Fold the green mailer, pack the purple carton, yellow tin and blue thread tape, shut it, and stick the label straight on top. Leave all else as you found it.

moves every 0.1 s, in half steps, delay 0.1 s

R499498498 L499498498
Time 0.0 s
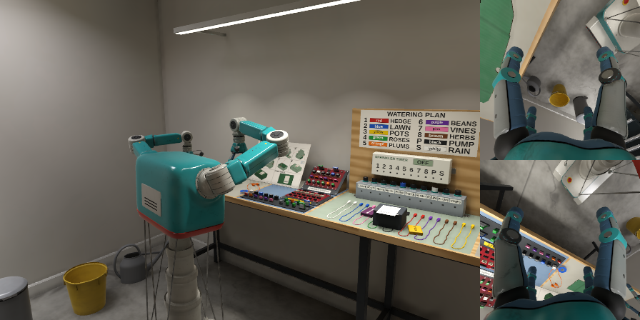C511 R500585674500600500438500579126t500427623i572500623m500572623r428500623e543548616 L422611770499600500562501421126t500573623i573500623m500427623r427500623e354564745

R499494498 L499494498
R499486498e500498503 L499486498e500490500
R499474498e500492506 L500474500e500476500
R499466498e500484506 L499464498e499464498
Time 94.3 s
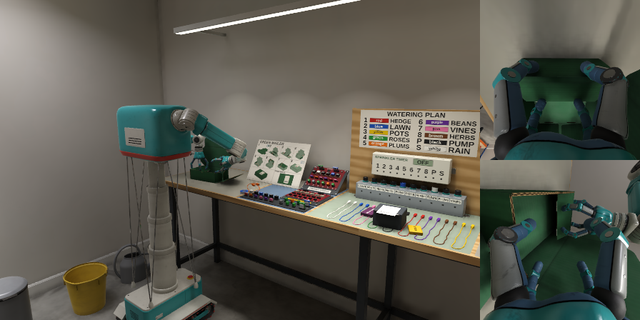C511 R463618835425536556519432571092t500447623i553500623m500552623r447500623e497571738 L429629861500600500484500599077t500548623i548500623m500457623r457500623e357568868

Rt500495500 L502522511m500505500r505500500
L502522511m500505500r505500500
L502520511t500501500m500505500r505500500
L502518511m500505500
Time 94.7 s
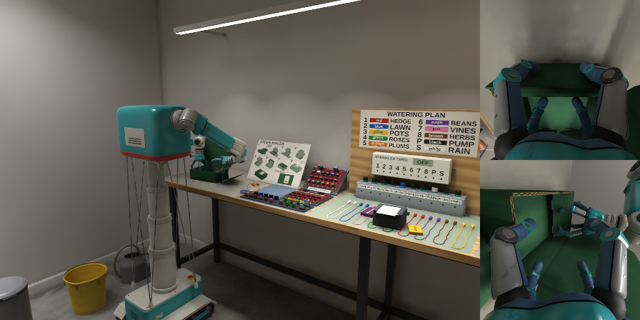C511 R463618835425537555519432571092t500447623i553500623m500552623r447500623e497571738 L429633863500600500484500599071t500547623i548500623m500462623r463500623e357569867

Rt500495499 L502516511m500505500r499500500
L502514511t500498500i498500500m500501500r501500500
L502514511t500492500i490500500m500509498r508500499
L503512510
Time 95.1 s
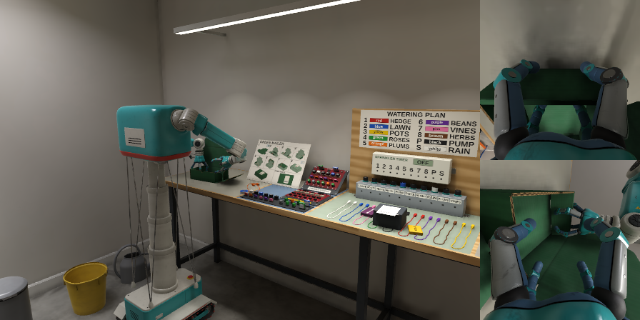C511 R463618835425537555519432571092t500447623i553500623m500552623r447500623e497571738 L428637865500600500484500599069t500546623i547500623m500464623r464500623e358570866

L503510510
L502506511497500497500
Rt500494499 L501504510495500491500
L498504510494500490500i499500500
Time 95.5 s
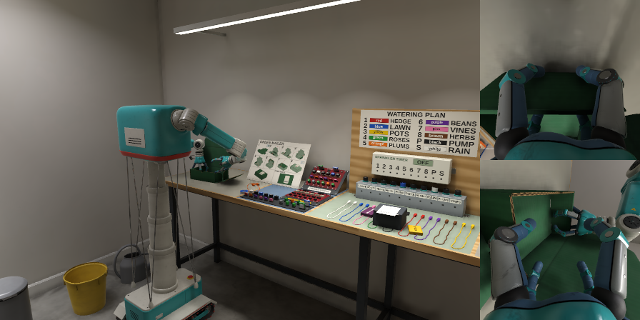C511 R463618835425537555519432571092t500447623i553500623m500552623r447500623e497571738 L429638867502600498484502599055t500540623i538500623m500471622r471500622e358571866

L497502508491500489500t500492498i491500498m500510498r510500498
L498500507491500489500i489500498m500511498r511500498
L498500507492498491500t500491499i489500498m500512497r512500497
L495502507497498497500t500492499i490500498m500513496r513500496
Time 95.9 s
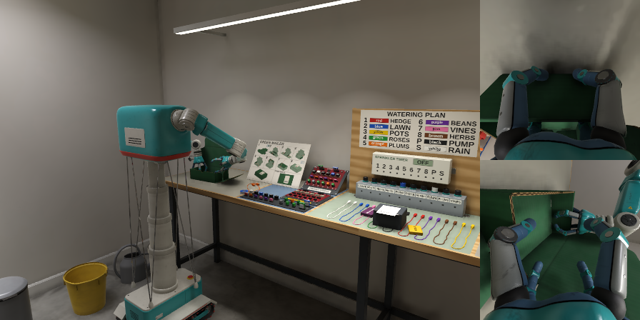C511 R463618835425536555519432571092t500447623i553500623m500552623r447500623e497571738 L428639867511599492485509598044t500533621i530500621m500476622r475500622e353572867

L497500508504500505500t500492499i491500498m500514496r514500496
L497500508i491500498m500515495r515500495
L497502508504500505500t500495498i490500496m500517493r516500493
Lt500495498i488500496m500518492r517500492
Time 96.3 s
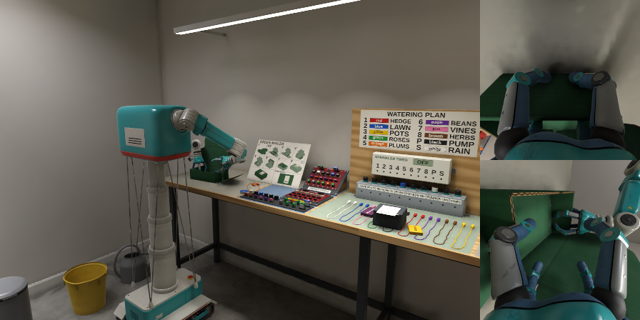C511 R463618835425536555519432571092t500447623i553500623m500552623r447500623e497571738 L428639867510599493484508598036t500527621i527500621m500477622r477500622e352572867

Lt500494498i487500495m500519491r519500491
Lt500493497i486500494m500520490r520500490
Rr487500498 Li485500494m500521490r521500490
Rt500493500 Lt500492497i484500493m500522489r522500489
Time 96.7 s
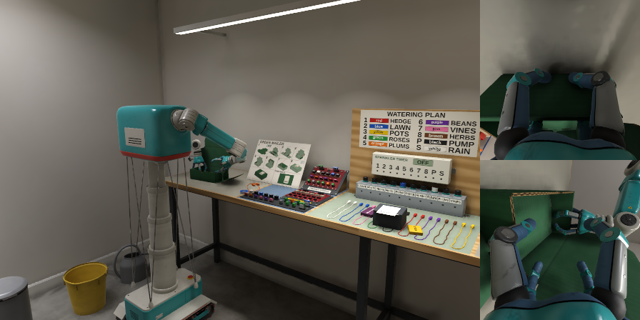C511 R463618835425536556519432570092t500447623i553500623m500552623r447500623e497571738 L428639867510599494485508599035t500526621i526500621m500478622r478500622e352572867

Rr487500497 Lt500491496i482500492m500523488
Rr488500497 L497502505t500490496i482500492m500520489
Lt500490496i482500492
Lt500495498i488500495m500510495r510500495
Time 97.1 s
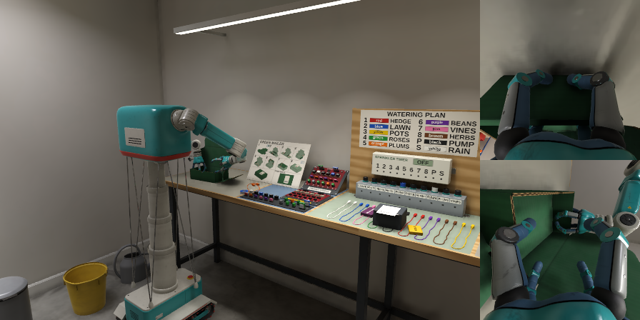C511 R463618835425536555519432571093t500446624i553500623m500552623r446500624e497571739 L428639868509599494485507599024t500523620i523500620m500485619r485500619e352572867

Rt500494499r488500497 L501500502500500503500t500501500i499500500m500501500r501500500
L503498500501500504500t500503501i503500501m500497501r497500501
L504498499504498507500t500504501i504500501m500496501r496500501
Rr488500497 L506498495508498509500t500505500i505500500m500495500r496500500
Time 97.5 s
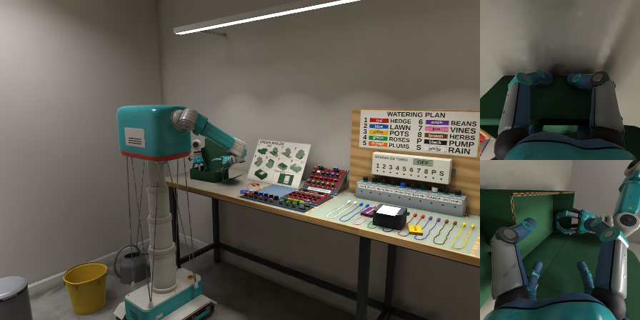C511 R463618835425536555519432571093t500446624i553500623m500552623r447500624e497571739 L428639868507600495484506599027t500524620i524500621m500484620r483500620e353572867

Rt500494498 L509496492508500509500t500506501i506500501m500493501r492500501
L508496493505502509500t500506502i508500501m500486502r485500502
Rt500493498r488500497 L507500496502500506500t500507503i509500502m500483503r483500503
L504500499t500507502i508500501m500484502r484500502
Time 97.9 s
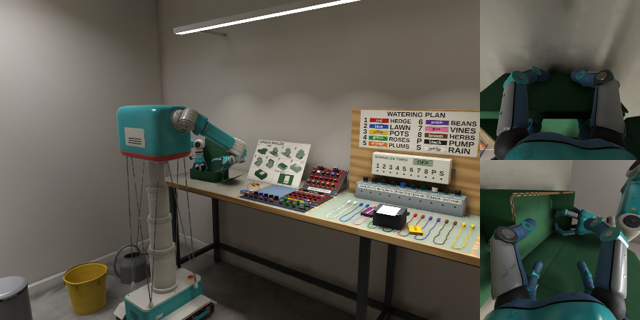C511 R463618835425536555519432571092t500447623i553500623m500552623r447500623e497571739 L428638866501600500484500599045t500532622i532500622m500473622r473500622e357571866

Lt500506501i505500501m500488501r494500501
Rr488500497 Lt500501500i499500500m500497500r498500500
Rt500492499 Lt500497500i497500500m500503500
Lm500505500r501500500
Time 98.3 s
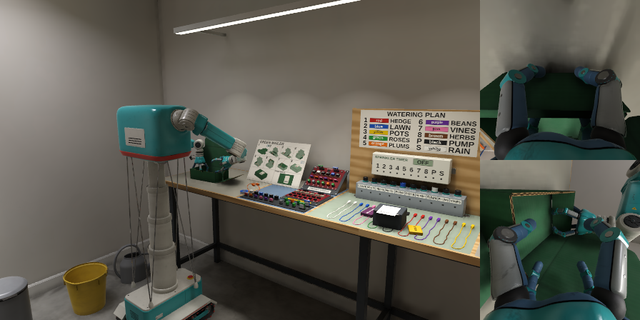C511 R463618835425536556519432571092t500447623i553500623m500552623r447500623e497571738 L429638866500600500484500599063t500537623i537500623m500461623r463500623e358570865

Li498500500r502500500
L500500503
Lm500502500r502500500
Lm500503500r503500500
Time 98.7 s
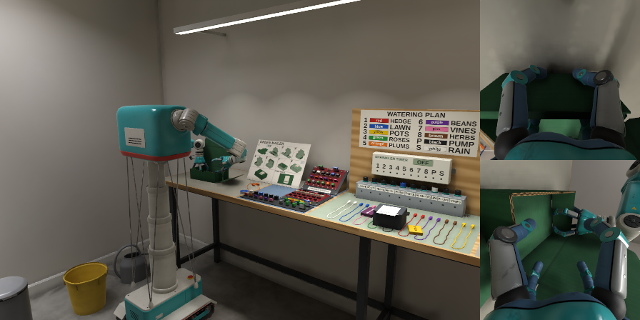C511 R463618835425536556519432571092t500447623i553500623m500552623r447500623e497571738 L428638866500600500483500599056t500534623i535500623m500464623r464500623e358571866

hold
Rt500492500
hold
Lt500496500i497500500m500501500r501500500
Rt500492499 Lt500495500i495500500r500500501
L501498502t500495500m500501500r499500500
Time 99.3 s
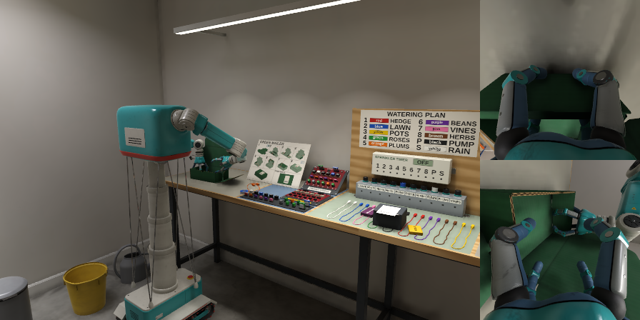C511 R463618835425537555519432571093t500446624i553500623m500552623r447500623e497571739 L428638866500600500483500599054t500533623i534500623m500466623r465500623e358571866

L501500504497500497500t500500499i495500500m500500499
L501502507493500492500t500491497i487500497m500515496r516500496
L501502507492500491500t500480492i474500489m500530488r531500488
L500502506492502488500t500473486i465500478m500538479r539500478
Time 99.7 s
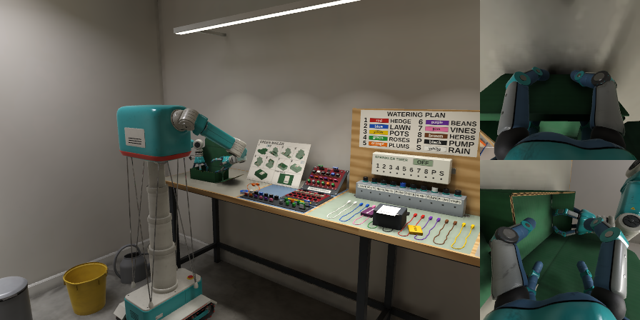C511 R463618835425537555519432571093t500446624i553500623m500552623r447500623e497571739 L428639867503600498483503599047t500529622i529500623m500468622r467500623e356571866

Rr487500498 L498500501491502487500t500479489i470500481m500525486r526500486
Rt500493498 L500498500492500488500t500483491m500517491r517500491
Rr488500498 L503498497496500495500t500485492i473501483m501515493r515501493
L504498499503500503500i472501483m501515493r515501493
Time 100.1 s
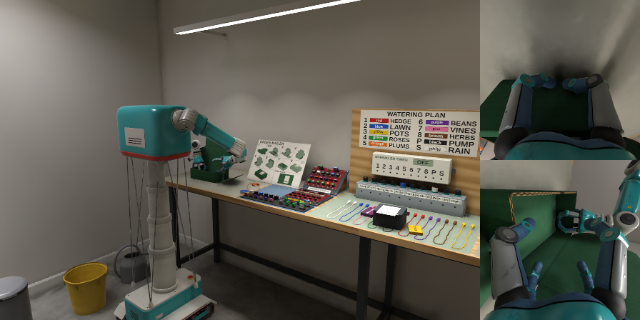C511 R463618835425537555519432571093t500446623i553500623m500552623r446500623e498571739 L427639868511599492484509598012t500514617i517500618m500489615r489500615e351572867

L504498499504500505500i474501483m501516491r516501491
Lt500486492i474501482m501517490r516501490
Rr489500498 Li474501482m502517490r516501490
Li474501481m502517489r516501490
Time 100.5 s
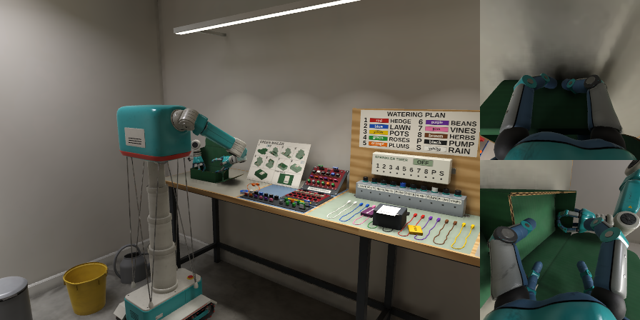C511 R463618835425537555519432571093t500446623i553500623m500552623r446500624e497571739 L427639868509599494485507599011t500513618i515500619m500488617r488500617e352572867

Rr490500498 Lt500485490i474501481m502517489r516502490
Li473502480m502517489r516502490
Li473502480m503517489r516502490
Li473502480m503516489r515502490
Rr491500498 Li473502480m503516490r515502490
Rt500492500 Lt501485490i473502480m503516490r515502491
R503522495t500500501i497500500m500497500r496500499 L504500499t501485490i473502480m503516490r515502491
R503506495t500505500i496500499m500496499r502500499 Lt501485490i473502479m503516490r515503491
R500486494i496500500m500496500r504500500e509494495 Lt501485490i472502479m504516490r515503491
R497464497i495500500m500495500r504500500e515482493 Lt501485490i472502479m504516490r515503491
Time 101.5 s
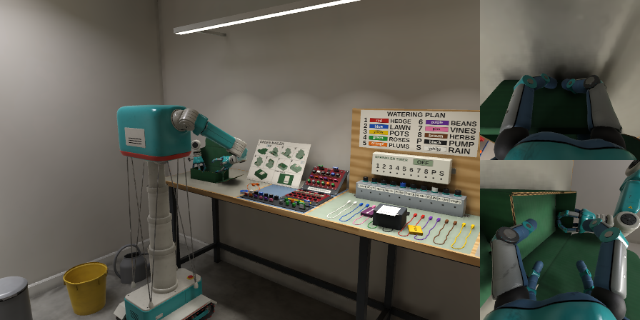C511 R464618835425538555518432571087t500449623i550500623m500550623r448500623e498571738 L427639868509599494485508599011t500513618i515500619m500488617r488500617e352572867

R490448503501498502500t500502500i495500500m500495500r505500500e516476497 Lt501485490i473502479m504516490r515503491
R477464504506490489500t500502500i495500500m500495500r505500500e511478506 L496496498500500500500t501485489i474502479m504518488r515503491
R468486506510482475500t500502500i495500500m500495500r505500500 Lt501485489i474503479m504518488r515503491
R464498507512478468500t500503500i495500500m500495500r505500500 Lt501485489i474503479m504518488r515503491
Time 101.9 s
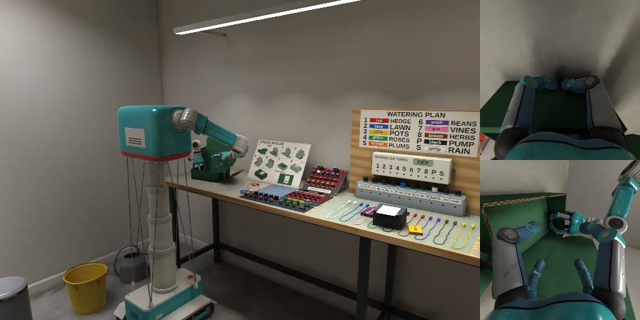C511 R460610836425540552511429570079t500452623i545500623m500544623r453500623e501566738 L427639868508599494484507598012t500513618i514500618m500487618r488500618e352572867

R459500504514476467500t500505500i495500500m500495500r505500500 Lt501485490i474503479m504518488r514503491
R454498502514476467500t500505500i495500500m500495500r505500500 Lt501485490i474503479m504518488r514503491
R453498504514476467500t500505500i495500500m500495500r505500500 Lt501485490i474503479m505518489r514503492
R450500503514476467500t500505500i495500500m500495500r505500500 Lt501485489i474503478m505518488r514503491
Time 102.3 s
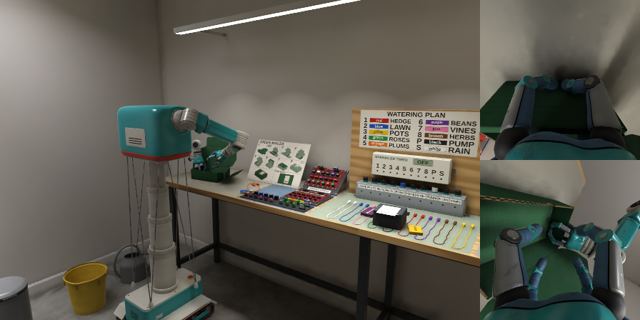C511 R452611837428554544480423561068t500457623i540500623m500539623r459500623e502561744 L427639868508599494484507598012t500512618i513500618m500487618r488500618e352572867

R450500503511476467500t500505500i495500500m500495500r505500500e499462538 Lt501485489i474503478m505518488r514503491
R450498503511476467500t500505500i495500500m500495500r505500500e495458544 Lt501485489i473503478m505518488r514503491
R449498502514476467500t500505500i495500500m500495500r505500500e493458543 Lt501485489i473503478m505518488r514503491
R449500502514476467500t500505500i495500500m500495500r505500500 Lt501485490i473503478m505518488r514504492
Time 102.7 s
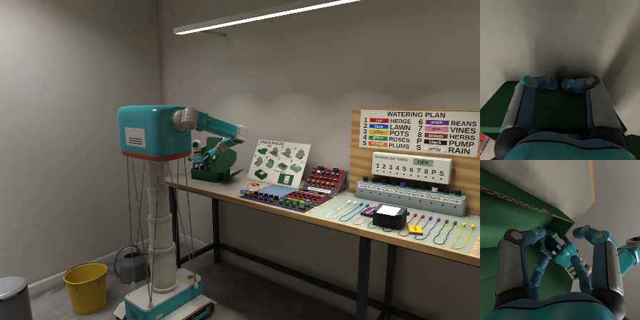C511 R441612838436567537451427547056t500464623i534500623m500533623r464500623e501553752 L427639868508599494484508598012t500512618i513500618m500487618r488500618e352572867

R451498505512476468500t500505500i495500500m500495500r506500500 Lt501485490i473503478m505518488r514504492
R450498506512476468500t500505500i495500500m500495500r505500500 Lt501485489i473503478m505518488r513504492
R451500508514476467500t500505500i495500500m500495500r506500500 Lt501485489i473503478m505518488r513504492
R454502511514476467500t500505500i495500500m500495500r506500500 Lt501485489i473503477m505518488r513504492
